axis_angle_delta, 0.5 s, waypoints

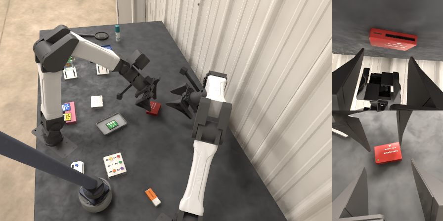R 464 36 100, -26 73 -64, 94 35 2, 75. L 429 110 40, 28 -69 -67, 94 35 3, 75. Camera -168 -325 800, 58 35 -73, 58 -81 8

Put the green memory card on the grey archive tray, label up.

right position: 0.0 0.0 0.0; gripper: 7.5
left position: 0.5 0.2 -0.7; rotation: 0.24 0.77 0.59 0.9
